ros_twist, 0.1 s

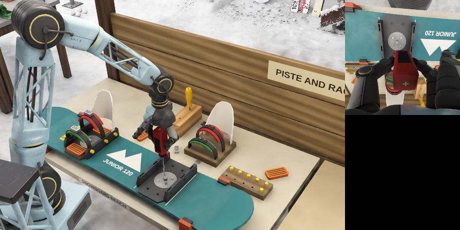R 466 -264 234, 0 5 -100, 28 96 5, 34, tips 0 -29 175, 30 106 172, 0 29 178, -30 95 176. Base. Camera -652 -810 1239, 75 33 -58, 36 -93 -6

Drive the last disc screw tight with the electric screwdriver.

twist: {linear: {x: 0.000, y: 0.000, z: -0.024}, angular: {x: 0.00, y: 0.00, z: 0.00}}
gripper: {position: 0.020}
thumb: {thumb_x: 0.000, thumb_y: 0.000, thumb_z: 0.000}
index: {index_x: 0.000, index_y: 0.000, index_z: 0.000}
middle: {middle_x: 0.000, middle_y: 0.000, middle_z: 0.000}
ring: {ring_x: 0.000, ring_y: 0.000, ring_z: 0.000}
cmd_vel: {linear: {x: 0.000, y: 0.000}, angular: {z: 0.00}}
